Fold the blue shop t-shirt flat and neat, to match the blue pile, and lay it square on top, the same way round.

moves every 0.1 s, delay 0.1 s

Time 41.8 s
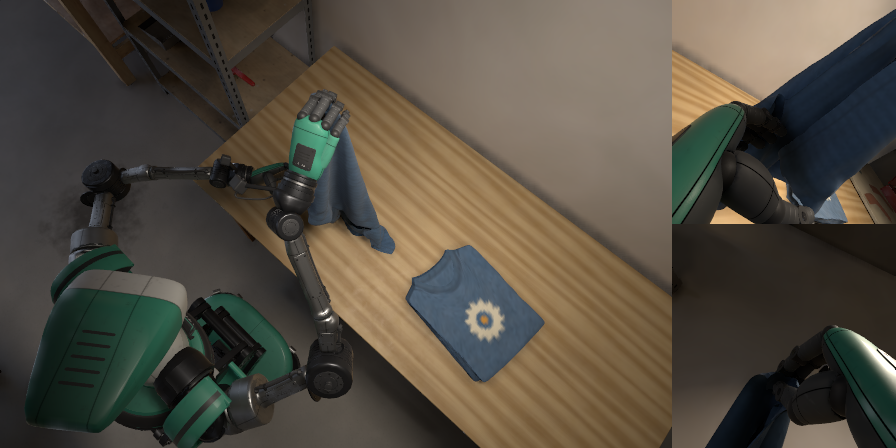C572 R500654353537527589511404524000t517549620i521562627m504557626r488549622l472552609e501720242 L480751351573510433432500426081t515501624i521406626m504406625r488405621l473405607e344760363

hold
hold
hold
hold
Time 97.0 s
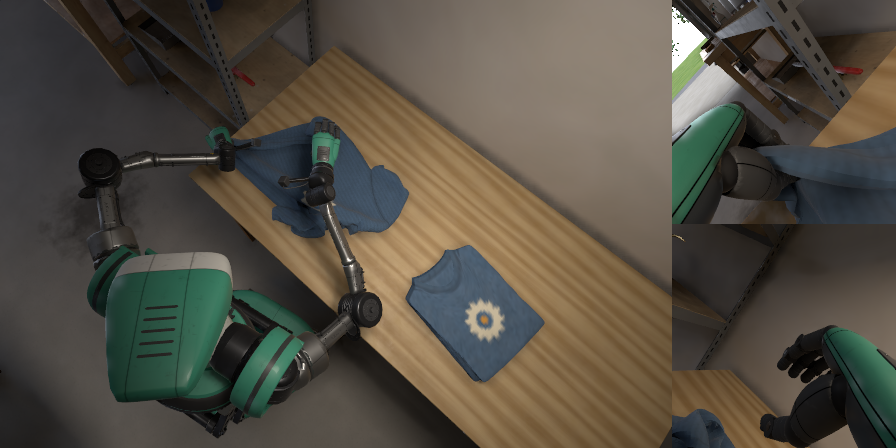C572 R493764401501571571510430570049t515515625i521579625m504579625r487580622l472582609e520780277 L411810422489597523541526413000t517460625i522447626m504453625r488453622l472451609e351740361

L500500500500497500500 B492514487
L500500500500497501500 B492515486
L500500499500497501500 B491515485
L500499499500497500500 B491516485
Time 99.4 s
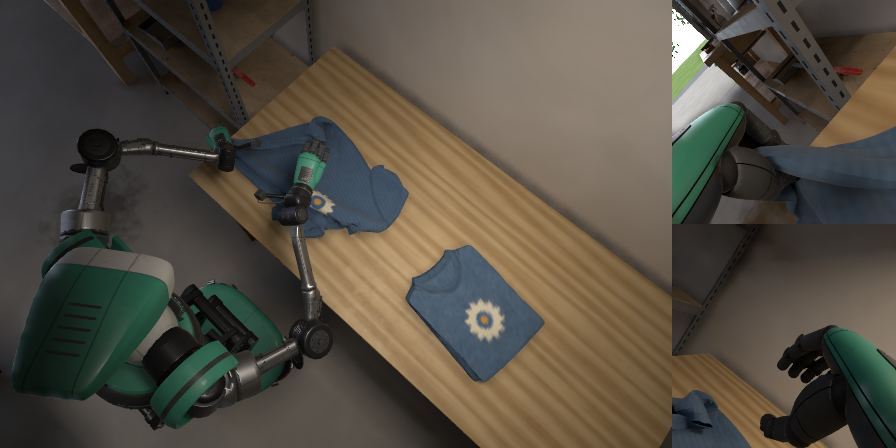C572 R487764386516571569524430567049t515515625i521579625m504579625r487580622l472582609e488780258 L411811422489597524541526412000t517460625i522447626m504453625r488453622l472451609e347741376

L500500500500499500500
hold
hold
hold
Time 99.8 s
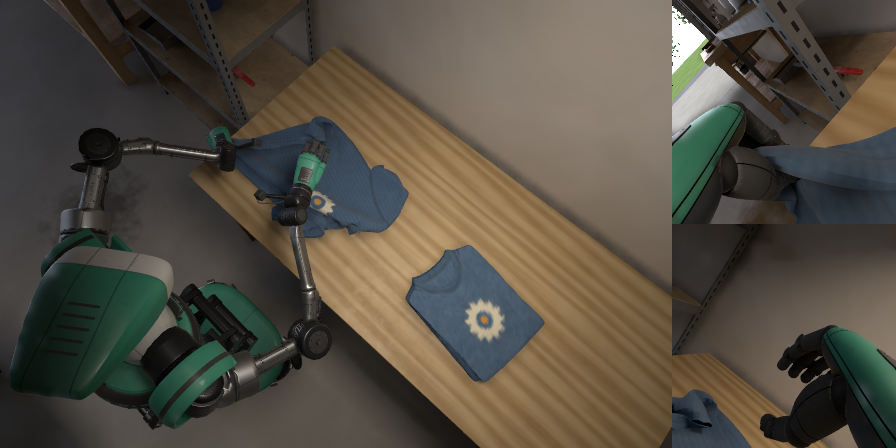C572 R487764386516571569524430567049t515515625i521579625m504579625r487580622l472582609e487780258 L411811422489597523541526413000t517460625i522447626m504453625r488453622l472451609e348741377

hold
R498499500500500502500
R496499501501499506500
R493499501502498509500e501499499
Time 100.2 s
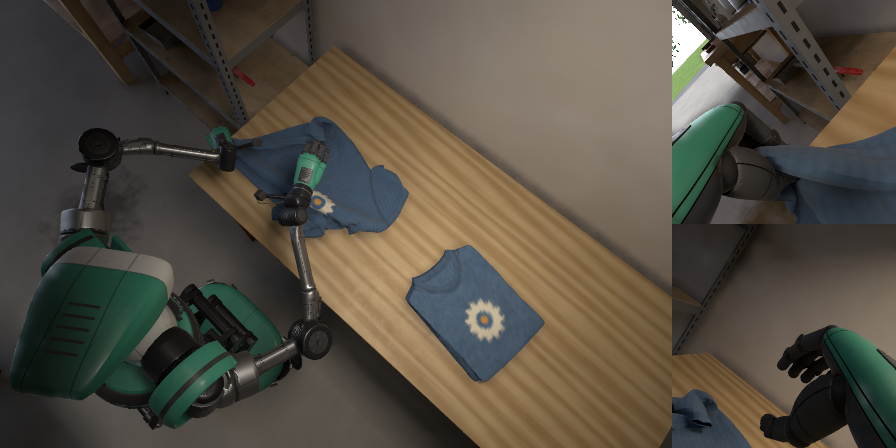C572 R487764386515571569525430567049t515515625i521579625m504579625r487580622l472582609e487780258 L411811422489597523541526413000t517460625i522447626m504453625r488453622l472451609e348741377

R491498501503497513500e502497499
R488497501503497516500e503496499
R486495502504496520500e502497499
R484494502504496524500e502496499
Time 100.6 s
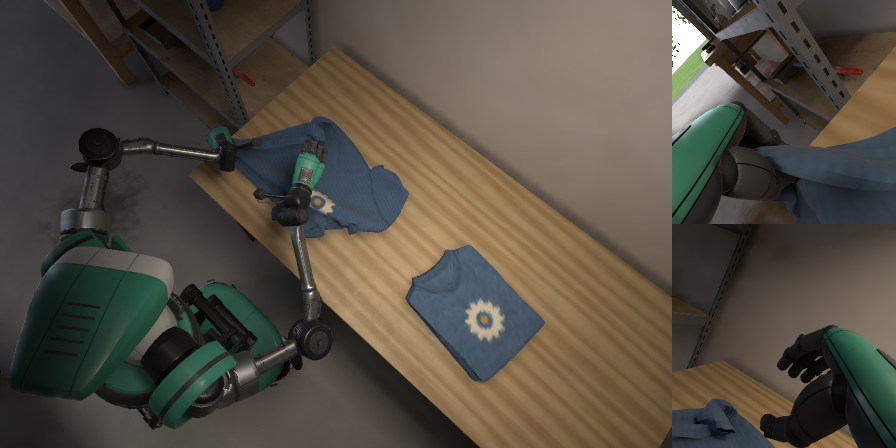C572 R482764386500570572534433565049t515515625i521579625m504579625r487580622l472582609e488779258 L411811422489597523541526413000t517460625i522447626m504453625r488453622l472451609e348741377

R483492502504495528500e503496499
R482491501503495531500e503495499
R481489500503495535500e503496499
R481484499503495538500e503494498
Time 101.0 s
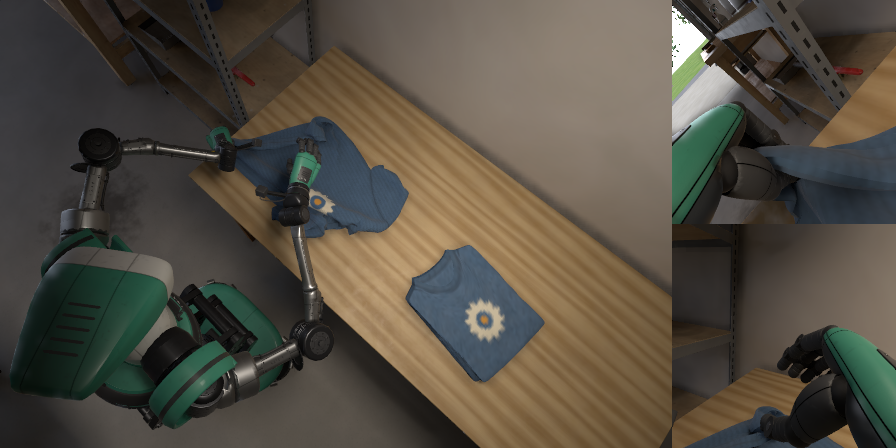C572 R474761387470560574554446565049t515515625i521579625m504579625r487580622l472582609e489778257 L411811422489597523541526413000t517460625i522447626m504453625r488453622l472451609e348741377

R482483498502494542500e504494498
R485479497502494545500e504493498
R487478497500494548500e504494498
R490475497499494551500e504493498
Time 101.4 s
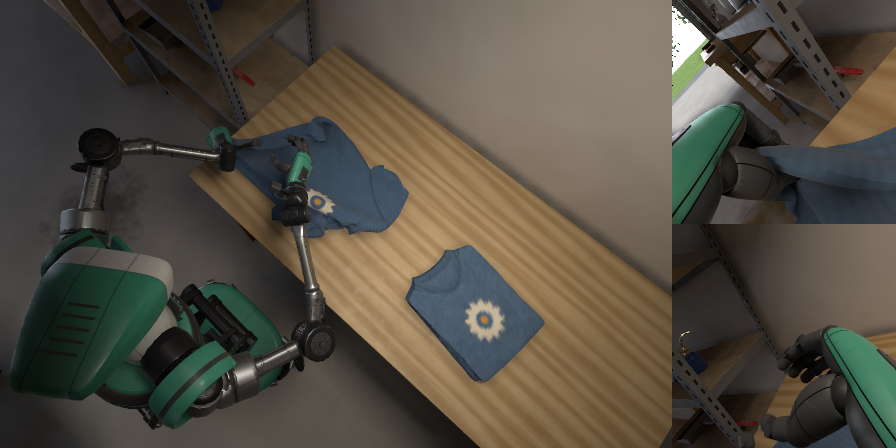C572 R466753387437530572570482569049t515515625i521579625m504579625r487580622l472582609e490776257 L411811422489597523541526413000t517460625i522447626m504453625r488453622l472451609e348741377

R494474496498494554500e505492498
R499473495496494557500e505492497
R503473495495493559500e505492497
R508473496494493561500e505491497
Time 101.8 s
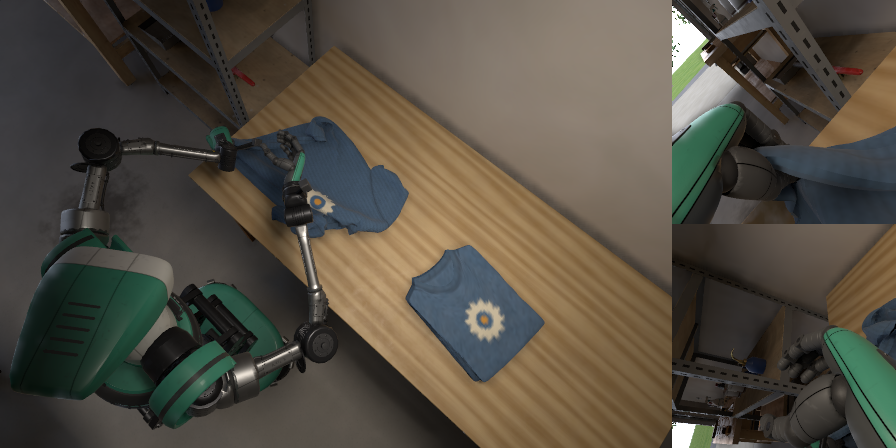C572 R463740385428478566558535574049t515515625i521579625m504579625r487580622l472582609e492773256 L411811422489597523541526413000t517460625i522447626m504453625r488453622l472451609e348741377

R513476497493492563500e504491497
R517478497492492564500e504491497
R520482498491491565500e504492496
R522485498490490567500e504492497
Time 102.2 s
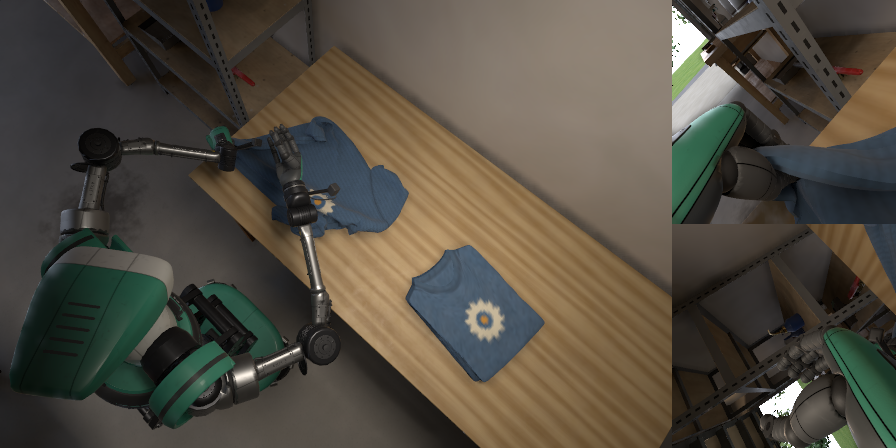C572 R469728384464433565499570572049t515515625i521579625m504579625r487580622l472582609e493769254 L411810422489597523541526413000t517460625i522447626m504453625r488453622l472451609e348741377

R525488499490490569500e504492496
R526492498491490570500e504492495
R526494497493489572500
R526496495494490572500
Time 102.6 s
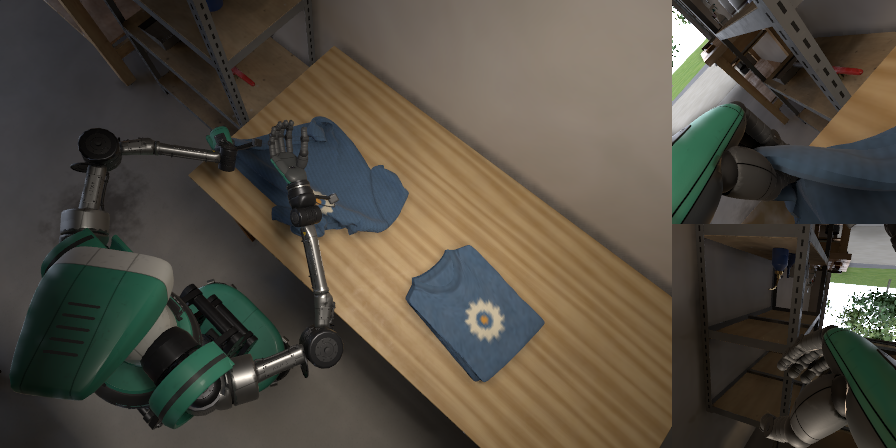C572 R481723383522436574430542558049t515515625i521579625m504579625r487580622l472582609e495765253 L411811422489597523541526413000t517460625i522447626m504453625r488453622l472451609e348741377

R525497494496492569500
R524499491497495563500e506490490
R522503489498498557500
R521507486497502551500
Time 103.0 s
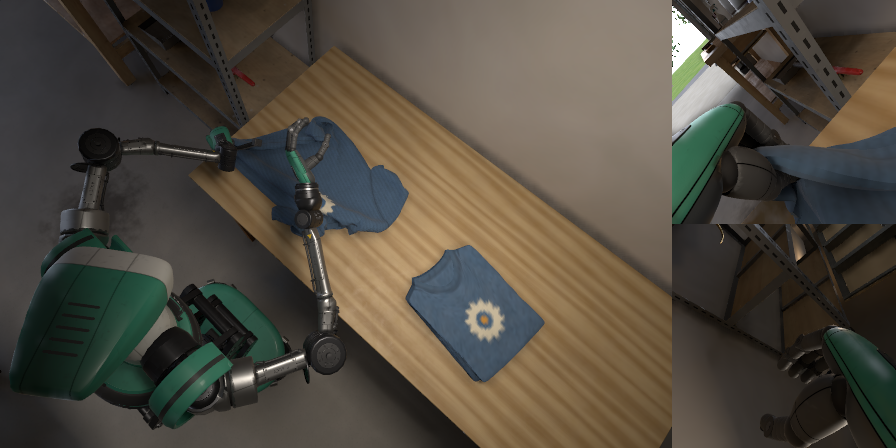C572 R493724381555483581419465547049t515515625i521579625m504579625r487580622l472582609e498761249 L411811422489597523541526413000t517460625i522447626m504453625r488453622l472451609e348741377

R517512484495504545500
R515518481493506540500
R511524479491508535500
R507530478488509532500
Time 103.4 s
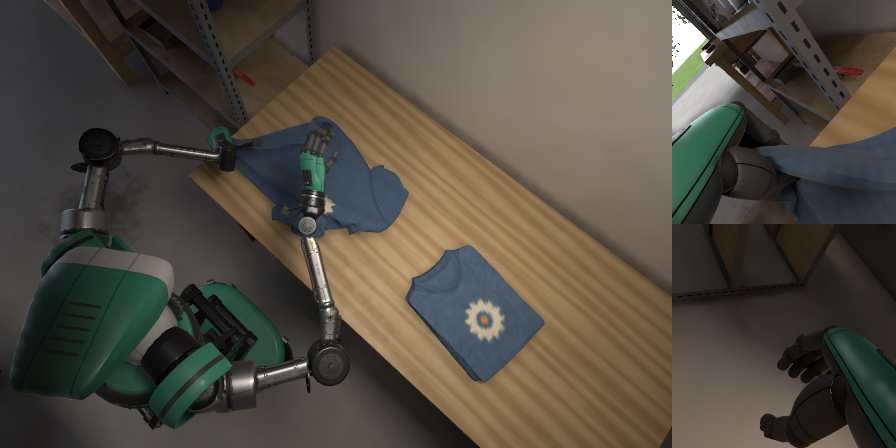C572 R501730375556526578459426554049t515515625i521579625m504579625r487580622l472582609e500757243 L411811422489597523541526413000t517460625i522447626m504453625r488453622l472451609e347741377

R503533476485509529500
R498536473483508526500
R494537471483507524500e502490484
R490537469482507522500e502490484
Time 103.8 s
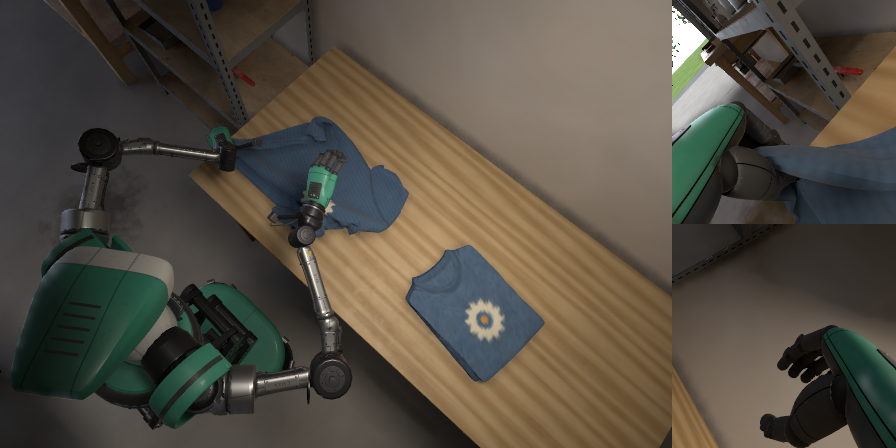C572 R503745364546562563499429570049t515515625i521579625m504579625r487580622l472582609e501754236 L411811422489597523541526413000t517460625i522447626m504453625r488453622l472451609e347741377

R488536468481506521500e501491486
R485535467481505519500e501493487
R483531467482505517500e501493487
R483528467482504515500e500494491
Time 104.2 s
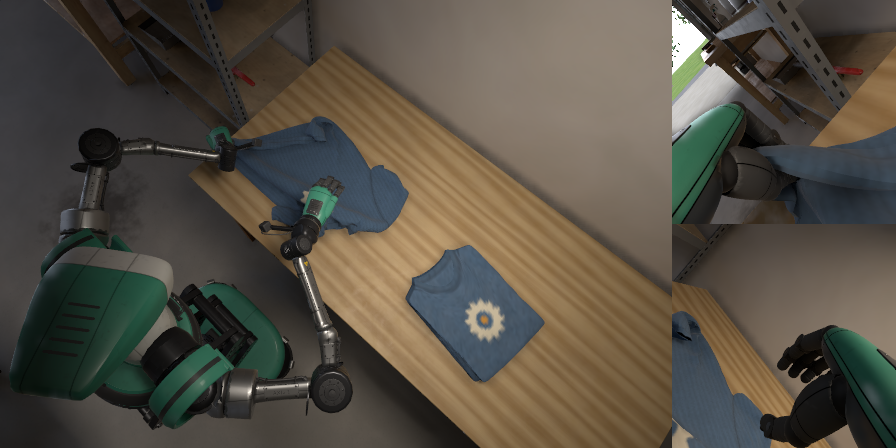C572 R497761351528587541524452585049t515515625i521579625m504579625r487580622l472582609e502750230 L411811422489597523541526413000t517460625i522447626m504453625r488453622l472451609e348741377

R483523469483503513500e500495491
R484521470485502511500e500495490
R484518472486502510500
R486514476488501509500
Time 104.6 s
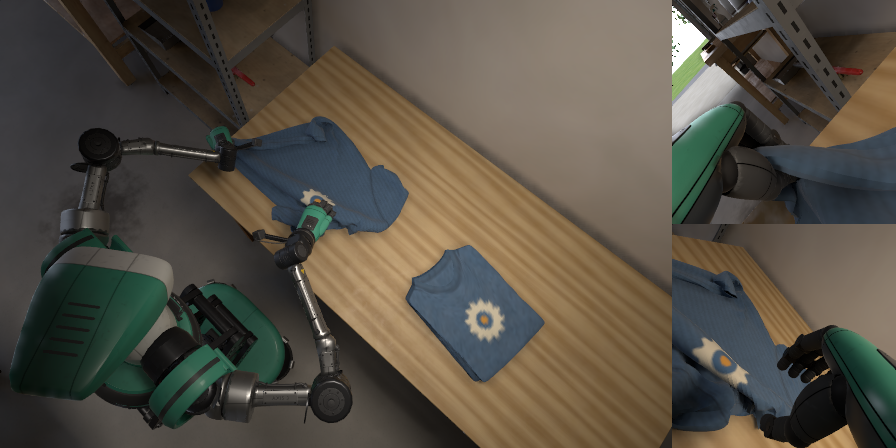C572 R490773337512597519535478591049t515515625i521579625m504579625r487580622l472582609e502748225 L411811422489597523541526413000t517460625i522447626m504453625r488453622l472451609e348741377

R488510480490501507500
R490508483492501505500
R492505487494500504500
R495503492496500503500
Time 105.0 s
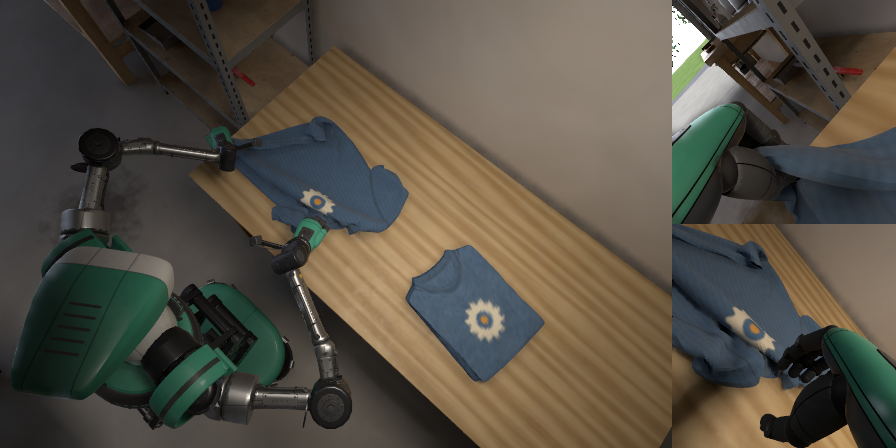C572 R484778327502600504538495592049t515515625i521579625m504579625r487580622l472582609e502748223 L411811422489597523541526413000t517460625i522447626m504453625r488453622l472451609e347741377

R498501496497500501500
hold
hold
hold
